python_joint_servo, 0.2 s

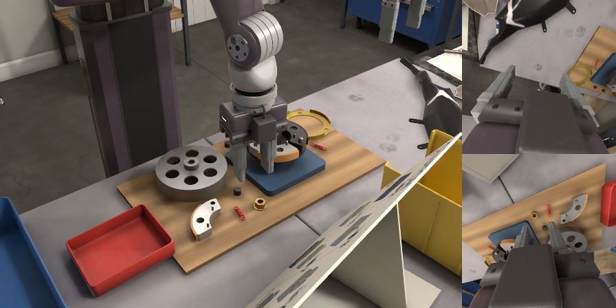R joints -17 56 28 63 0 31 26, 513 -49 97, 2 0 -100, -15 -99 0, 40. L joints 32 34 25 93 0 26 -21, 403 400 193, 1 1 -100, 18 -98 -1, 94. Torso joints 789. Base. Camera 1022 -412 596, -68 42 -60, 54 84 -2
right.servo_j([-0.302, 0.983, 0.490, 1.102, -0.008, 0.548, 0.460])
right.gripper.move(0.040)
left.servo_j([0.552, 0.600, 0.441, 1.632, -0.003, 0.454, -0.371])
left.gripper.move(0.094)
torso.move(0.789)
base.move(0.000, 0.000, 0.000)

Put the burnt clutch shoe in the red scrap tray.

right.servo_j([-0.401, 0.904, 0.490, 1.154, 0.000, 0.584, 0.582])
